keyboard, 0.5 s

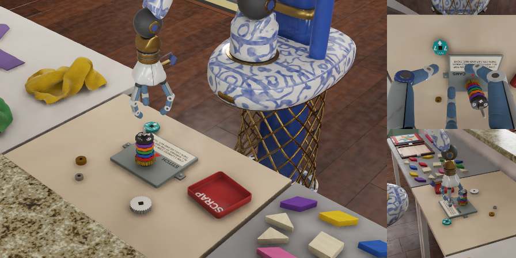R -106 874 1377, -1 100 -1, 32 -1 -95, 58, tips 0 -37 146, 32 19 146, -31 18 146. Base. Camera 980, 1 56 83, 100 -2 0

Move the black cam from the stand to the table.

> a4 r45 s94 x1
